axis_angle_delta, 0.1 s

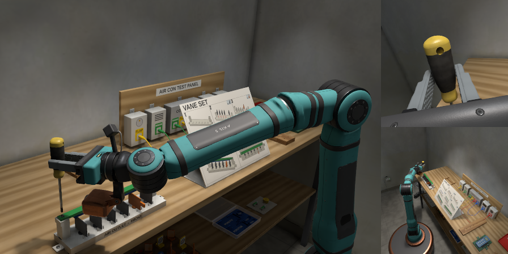R 468 721 241, 82 56 -6, 57 -82 1, 33. Base. Camera -306 1039 649, 67 -65 -36, -67 -74 6

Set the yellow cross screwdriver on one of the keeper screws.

position: 0.1 0.0 -0.5; rotation: -0.90 -0.43 0.00 0.5; gripper: 2.3
base: 0.0 0.0 0.0
